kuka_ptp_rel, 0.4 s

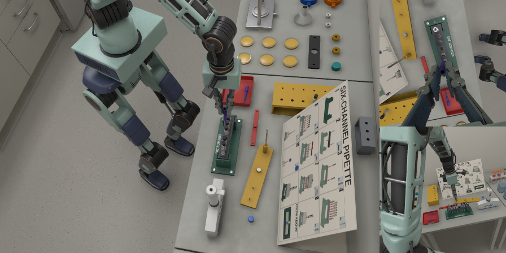R joints 26 24 25 112 -17 46 77, 475 -52 218, 2 -4 -100, -93 -38 0, 12. Torso joints 381. Base. Camera 808 -535 1079, -38 37 -85, 83 55 -13

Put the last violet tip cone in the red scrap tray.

PTP_REL {A1 -16.98, A2 -3.34, A3 -0.47, A4 8.17, A5 -13.89, A6 -2.31, A7 28.35}
GRIP(8.7)
